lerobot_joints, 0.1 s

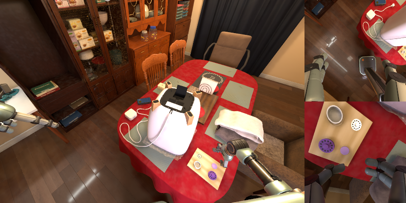R joints -16 40 88 34 -65 18, 355 -494 121, 13 -11 -99, 95 -29 15, 42, tips 0 -30 130, 12 29 131, -12 29 131. L joints 20 92 129 98 -90 125, 403 364 591, 24 -7 -97, -10 -99 5, 126, tips 0 75 145, 12 -74 147, -12 -74 147. Torso joints 926. Base. Camera 132 -11 930, 70 -9 -71, -13 -99 0
{"right_j1.pos": -15.9, "right_j2.pos": 39.7, "right_j3.pos": 87.7, "right_j4.pos": 33.7, "right_j5.pos": -64.8, "right_j6.pos": 17.9, "right_grip.pos": 33, "right_thumb_x.pos": 0.0, "right_thumb_y.pos": -30.2, "right_thumb_z.pos": 129.9, "right_index_x.pos": 11.5, "right_index_y.pos": 28.7, "right_index_z.pos": 130.6, "right_middle_x.pos": -11.5, "right_middle_y.pos": 28.7, "right_middle_z.pos": 130.6, "left_j1.pos": 19.7, "left_j2.pos": 91.9, "left_j3.pos": 129.4, "left_j4.pos": 98.2, "left_j5.pos": -90.3, "left_j6.pos": 124.7, "left_grip.pos": 100, "left_thumb_x.pos": 0.0, "left_thumb_y.pos": 75.1, "left_thumb_z.pos": 145.4, "left_index_x.pos": 11.5, "left_index_y.pos": -74.1, "left_index_z.pos": 146.5, "left_middle_x.pos": -11.5, "left_middle_y.pos": -74.1, "left_middle_z.pos": 146.5, "t1.pos": 925.8, "forward.pos": 0.0, "left.pos": 0.0, "turn_left.pos": 0.0}

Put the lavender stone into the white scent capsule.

{"right_j1.pos": -12.6, "right_j2.pos": 35.7, "right_j3.pos": 79.3, "right_j4.pos": 34.5, "right_j5.pos": -64.7, "right_j6.pos": 4.1, "right_grip.pos": 33, "right_thumb_x.pos": 0.0, "right_thumb_y.pos": -30.3, "right_thumb_z.pos": 129.9, "right_index_x.pos": 11.5, "right_index_y.pos": 29.2, "right_index_z.pos": 130.6, "right_middle_x.pos": -11.5, "right_middle_y.pos": 29.2, "right_middle_z.pos": 130.6, "left_j1.pos": 19.6, "left_j2.pos": 91.9, "left_j3.pos": 129.4, "left_j4.pos": 98.1, "left_j5.pos": -90.3, "left_j6.pos": 124.7, "left_grip.pos": 100, "left_thumb_x.pos": 0.0, "left_thumb_y.pos": 75.2, "left_thumb_z.pos": 145.4, "left_index_x.pos": 11.5, "left_index_y.pos": -74.1, "left_index_z.pos": 146.5, "left_middle_x.pos": -11.5, "left_middle_y.pos": -74.1, "left_middle_z.pos": 146.5, "t1.pos": 925.8, "forward.pos": 0.2, "left.pos": -0.1, "turn_left.pos": 0.0}
